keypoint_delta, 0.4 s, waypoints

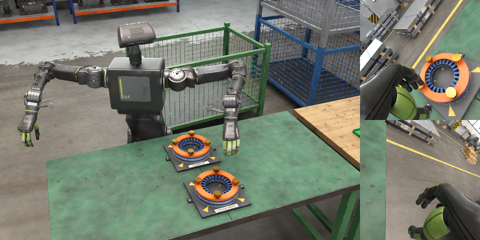R -744 1050 1496, 1 100 0, -25 0 -97, 46, tips 15 17 125, 23 77 125, 6 77 125, -10 41 66, -21 39 60. L 203 1023 1372, 1 100 -1, 9 1 100, 44, tips 15 -17 124, 21 -77 126, 4 -76 125, -13 -77 122, -28 -79 109. Base. Camera 1217, -1 53 85, 100 1 0

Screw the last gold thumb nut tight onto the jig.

done
